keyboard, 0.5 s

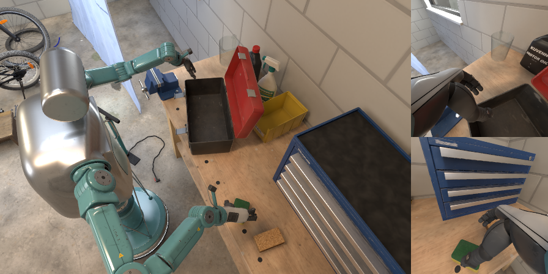R 130 1003 340, 20 81 55, 94 0 -34, 87, tips 15 -4 124, 21 98 125, 4 98 125. L -62 986 1036, 52 82 -22, 9 -31 -95, 45, tips 15 -17 124, 21 -77 125, 4 -77 125. Camera 2027, 0 84 55, 100 0 0

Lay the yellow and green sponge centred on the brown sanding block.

R> d2 f28
